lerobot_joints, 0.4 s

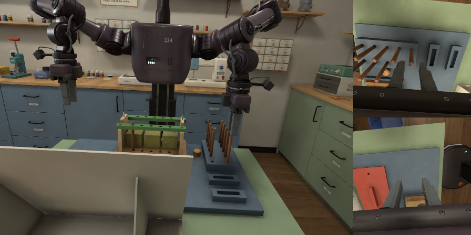R joints 134 51 -129 109 -79 23 51, 460 -275 214, 0 0 -100, -100 0 0, 36. L joints 122 39 -131 90 -70 24 47, 536 265 165, 0 0 -100, 100 -1 0, 26. Torso joints 723. Base. Camera 1146 89 409, -94 0 -33, -2 100 5
{"right_j1.pos": 133.7, "right_j2.pos": 51.2, "right_j3.pos": -128.6, "right_j4.pos": 108.9, "right_j5.pos": -79.2, "right_j6.pos": 23.3, "right_j7.pos": 50.9, "right_grip.pos": 33, "left_j1.pos": 122.4, "left_j2.pos": 38.7, "left_j3.pos": -131.1, "left_j4.pos": 90.4, "left_j5.pos": -70.2, "left_j6.pos": 24.5, "left_j7.pos": 46.7, "left_grip.pos": 23, "t1.pos": 723.3, "forward.pos": 0.0, "left.pos": 0.0, "turn_left.pos": 0.0}

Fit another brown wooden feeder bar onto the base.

{"right_j1.pos": 133.7, "right_j2.pos": 51.2, "right_j3.pos": -128.6, "right_j4.pos": 108.9, "right_j5.pos": -79.2, "right_j6.pos": 23.3, "right_j7.pos": 50.8, "right_grip.pos": 33, "left_j1.pos": 122.4, "left_j2.pos": 38.5, "left_j3.pos": -131.0, "left_j4.pos": 90.5, "left_j5.pos": -70.3, "left_j6.pos": 24.5, "left_j7.pos": 47.0, "left_grip.pos": 23, "t1.pos": 723.3, "forward.pos": 0.0, "left.pos": 0.1, "turn_left.pos": 0.0}
